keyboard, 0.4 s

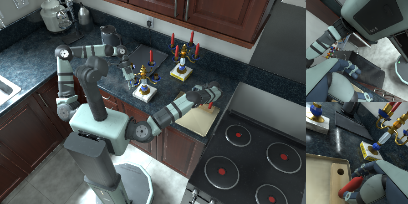R 272 1127 947, -25 97 -8, -28 0 96, 31, tips 13 17 105, 20 61 105, 5 61 105, -8 34 55. L -156 939 876, 1 100 0, -47 0 88, 44, tips 13 -11 105, 20 -68 105, 5 -67 105, -8 -34 55. Base. Camera 1212, -1 78 62, 100 1 0

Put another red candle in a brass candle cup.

R> a1 x14 thumb 0 5 0 index 0 -8 0 middle 0 -7 0
